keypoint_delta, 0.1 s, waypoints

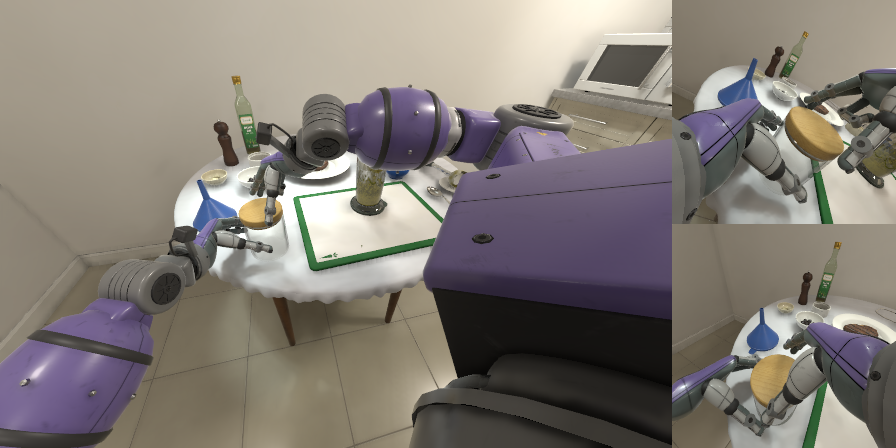R -154 268 391, -41 89 -20, -44 0 90, 96, tips 15 -12 123, 24 105 124, 6 106 125, -10 40 66. L -178 335 372, 70 47 53, 61 0 -80, 96, tips 15 12 123, 21 -106 124, 4 -106 125, -13 -107 122. Camera 1157, 0 64 77, 100 0 0

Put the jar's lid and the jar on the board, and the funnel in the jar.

R498510498497500501500499503t500500500m499500500r500499500 L515503509498502504495501502t500500500
